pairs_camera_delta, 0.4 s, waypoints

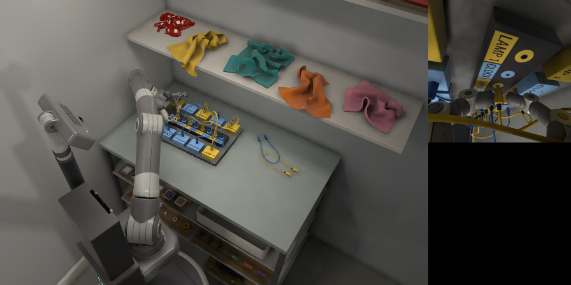R -185 -139 1908, 64 56 52, 21 -79 58, 17, tips 0 -21 158, 30 125 157, 0 20 161, -30 125 157. Base. Camera 1381, 0 -67 -74

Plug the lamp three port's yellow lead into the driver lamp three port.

position x=+2 y=-9 z=-10 rotation rx=+2.4 ry=-14.2 rz=+11.1 grip=-3 thumb thumb_x=+0 thumb_y=+1 thumb_z=+0 index index_x=+0 index_y=+0 index_z=+0 middle middle_x=+0 middle_y=-1 middle_z=-1 ring ring_x=+0 ring_y=+0 ring_z=+0 | base forward=+0 left=+0 turn_left=+0.0
